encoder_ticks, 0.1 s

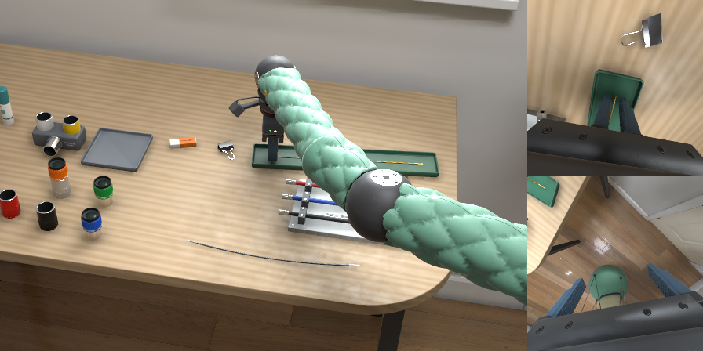R joints 95 58 -82 127 -80 98 -110, 600 -230 216, 0 0 -100, 0 -100 0, 110. L joints 88 18 -96 44 94 -81 72, 1073 177 20, 3 -3 -100, 71 -70 4, 16. Torso joints 567. Camera 26 1165 1140, 57 -52 -64, -66 -75 2
3134,2705,1118,3496,1135,3167,802,110,3046,2251,956,2553,3115,1125,2866,16,567

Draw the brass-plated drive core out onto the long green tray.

3134,2705,1118,3496,1135,3167,802,110,3047,2249,955,2551,3114,1123,2865,22,567
